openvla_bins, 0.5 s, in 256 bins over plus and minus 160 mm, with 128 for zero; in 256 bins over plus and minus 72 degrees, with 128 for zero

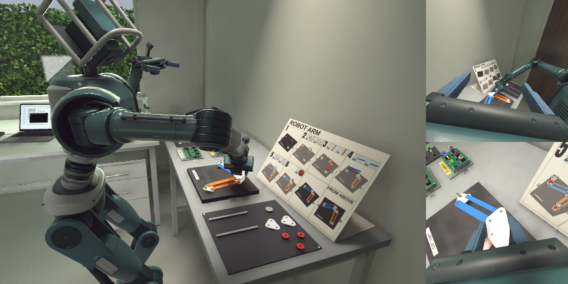R 111 125 992, 12 47 88, 98 8 -18, 46. L -207 -342 1081, 80 29 -53, -61 38 -70, 110. Base. Camera 523, 2 -93 -36

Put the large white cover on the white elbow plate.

128 137 131 128 128 128 84 128 128 128 128 128 128 255 128 128 128
